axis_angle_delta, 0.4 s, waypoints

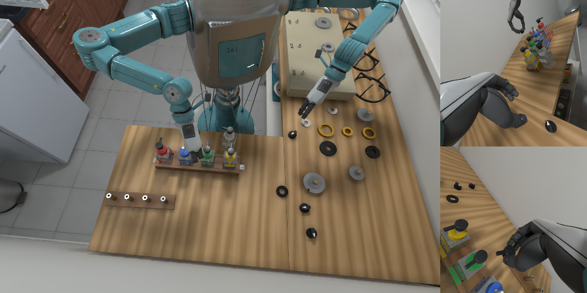R 510 -297 219, 0 0 -100, 100 -8 0, 19, tips 16 31 124, 24 65 125, 6 64 125. L 468 143 226, 0 0 -100, -59 81 0, 42, tips 15 -18 125, 24 -75 125, 7 -75 126. Base. Camera 820 -313 893, -41 13 -90, 30 95 1

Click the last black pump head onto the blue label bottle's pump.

right position: -3.5 -4.3 -0.6; rotation: -0.01 0.01 1.00 25.2; gripper: 0.5; thumb: 0.2 2.3 -0.8; index: -0.2 -1.3 -0.4; middle: 0.0 -1.2 -0.5
left position: 0.0 0.0 0.0; gripper: 4.1; index: 0.0 0.0 0.0; middle: 0.0 0.0 0.0
base: 0.0 0.0 0.0
